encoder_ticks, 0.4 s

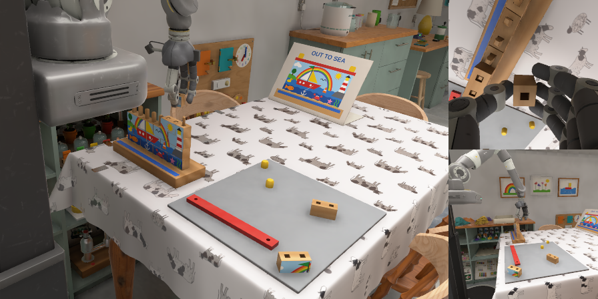R joints -31 41 -3 110 -3 31 -10, 519 246 216, 3 2 -100, 89 45 4, 26, tips 0 -25 176, 30 20 177, 0 25 179, -30 21 177. Torso joints 936. Base. Camera -275 -646 612, 68 59 -43, 68 -73 8
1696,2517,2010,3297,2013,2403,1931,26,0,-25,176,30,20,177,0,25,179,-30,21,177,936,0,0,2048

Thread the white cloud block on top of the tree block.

1474,2514,1915,3251,2072,2479,2262,12,0,-23,175,30,22,178,0,19,177,-30,22,178,936,0,0,2048
